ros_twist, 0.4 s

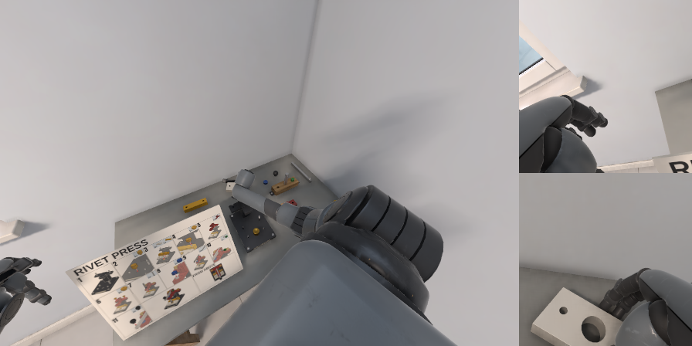R 616 -400 799, 14 13 -98, 69 -72 1, 66, tips 17 6 124, 27 88 125, 6 88 125, -13 40 67. L 557 267 1057, 1 -1 -100, -98 -18 0, 96, tips 17 13 122, 29 -106 123, 6 -107 125, -18 -107 121. Base. Head -44 47. Camera 107 -56 1547, 49 -48 -73, -70 -71 0

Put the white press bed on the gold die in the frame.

right_twist: {linear: {x: 0.000, y: 0.000, z: 0.000}, angular: {x: 0.00, y: 0.00, z: 0.00}}
right_gripper: {position: 0.035}
right_thumb: {thumb_x: 0.005, thumb_y: 0.098, thumb_z: -0.025}
right_index: {index_x: -0.003, index_y: -0.050, index_z: -0.004}
right_middle: {middle_x: 0.000, middle_y: -0.057, middle_z: -0.013}
right_ring: {ring_x: 0.000, ring_y: 0.000, ring_z: -0.010}
left_twist: {linear: {x: 0.000, y: 0.000, z: 0.000}, angular: {x: 0.00, y: 0.00, z: 0.00}}
left_gripper: {position: 0.096}
left_thumb: {thumb_x: 0.000, thumb_y: 0.000, thumb_z: 0.000}
left_index: {index_x: 0.000, index_y: 0.000, index_z: 0.000}
left_middle: {middle_x: 0.000, middle_y: 0.000, middle_z: 0.000}
left_ring: {ring_x: 0.000, ring_y: 0.000, ring_z: 0.000}
cmd_vel: {linear: {x: 0.000, y: 0.000}, angular: {z: 0.000}}
head: {pan: 0.00, tilt: 0.00}
